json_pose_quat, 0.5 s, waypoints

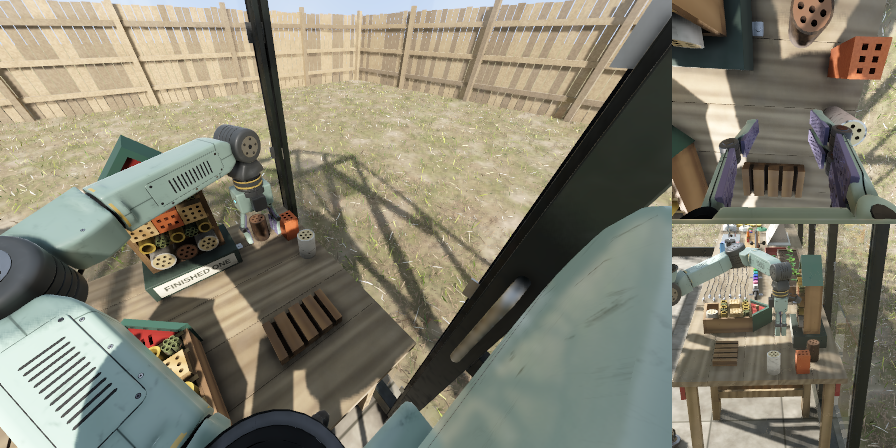R 716 -159 142, 0 1 -100, 5 -100 -1, 64. Base. Camera 224 -50 563, 61 -45 -65, -59 -80 0
{"arm": {"position": [0.716, -0.159, 0.142], "rotation": [0.003, -1.000, -0.027, 0.002], "gripper": 0.064}, "base": [0.000, 0.000, 0.000]}

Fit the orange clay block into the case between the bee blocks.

{"arm": {"position": [0.807, -0.271, 0.127], "rotation": [0.000, -1.000, -0.023, -0.002]}}
